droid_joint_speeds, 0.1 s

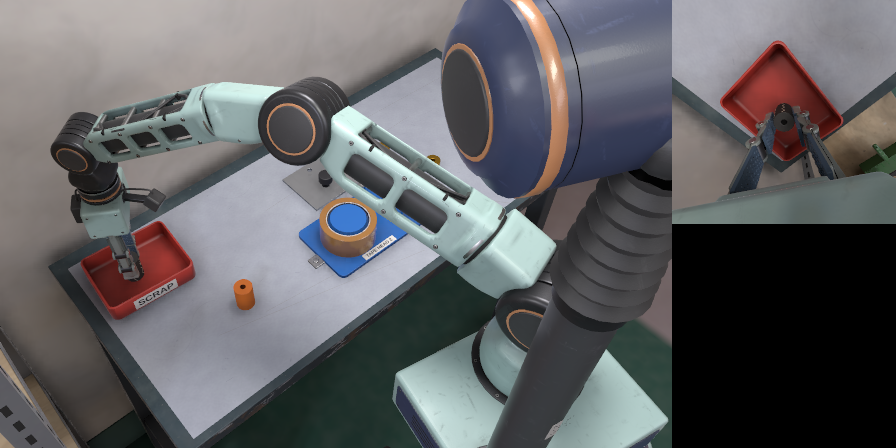R joints -27 67 27 53 -28 66 -21, 557 412 49, 1 -1 -100, -95 31 -1, 30. Torso joints 354. Base. Camera -235 428 997, 56 -30 -77, -47 -88 0

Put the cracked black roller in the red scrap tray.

[0.00, 0.00, 0.00, 0.01, 0.00, 0.00, 0.00, 0.68, -0.001, 0.000, 0.000, 0.00]
